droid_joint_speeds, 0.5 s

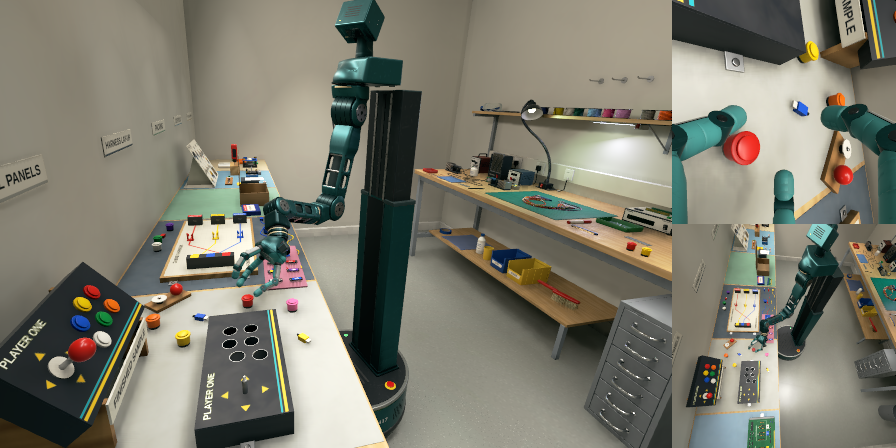R joints -23 10 98 34 -76 46, 538 260 77, 76 30 -57, 58 -70 41, 69, tips 0 -43 153, 37 21 153, -37 21 153. Torso joints 738. Base. Camera 743 1122 553, -46 -82 -33, -88 48 4

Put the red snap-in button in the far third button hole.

[-0.05, -0.06, 0.08, -0.02, -0.01, 0.07, 0.53, 0.000, 0.000, 0.000, 0.000, 0.000, 0.000, 0.000, 0.000, 0.000, 0.000, 0.000, 0.000, 0.000]
